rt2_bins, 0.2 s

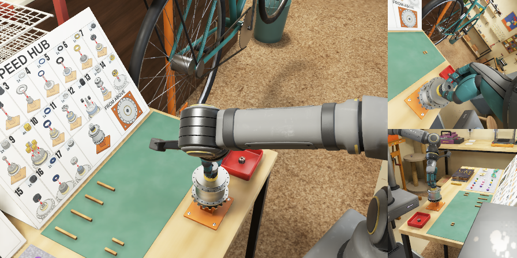R 374 138 132, 0 0 -100, 43 -90 0, 18, tips 13 23 104, 20 55 106, 4 53 105. Camera 14 538 722, 53 -51 -68, -69 -72 1

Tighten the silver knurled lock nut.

0 128 129 127 128 128 46 246 128 128 128 128 128 128 128 128 128
